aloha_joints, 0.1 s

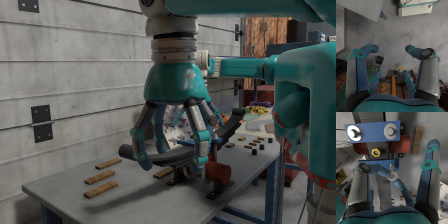R joints 82 50 -64 119 -85 94 -17, 373 -140 185, 0 1 -100, 22 -97 -1, 22, tips 0 -18 111, 87 0 116, 0 17 111, -79 0 120. L joints 71 89 -49 117 -73 99 -93, 376 367 260, -1 -1 -100, -78 -63 1, 77, tips 0 45 123, 45 0 123, 0 -45 123, -45 0 123. Torso joints 427. Base. Camera 327 708 381, 17 -97 -17, -99 -17 -3
[1.242, 1.551, -0.858, 2.051, -1.274, 1.732, -1.623, 0.61, 0.000, 0.045, 0.123, 0.045, 0.000, 0.123, 0.000, -0.045, 0.123, -0.045, 0.000, 0.123, 1.437, 0.872, -1.119, 2.076, -1.488, 1.648, -0.299, 0.17, 0.000, -0.018, 0.111, 0.087, 0.000, 0.116, 0.000, 0.017, 0.111, -0.079, 0.000, 0.120, 0.427, 0.000, 0.000, 0.000]

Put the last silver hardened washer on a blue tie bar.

[1.242, 1.550, -0.858, 2.049, -1.274, 1.732, -1.625, 0.61, 0.000, 0.045, 0.123, 0.045, 0.000, 0.123, 0.000, -0.045, 0.123, -0.045, 0.000, 0.123, 1.433, 0.851, -1.129, 2.036, -1.478, 1.654, -0.319, 0.06, 0.000, -0.016, 0.109, 0.087, 0.000, 0.116, 0.000, 0.013, 0.108, -0.079, 0.000, 0.120, 0.427, 0.000, 0.000, 0.000]
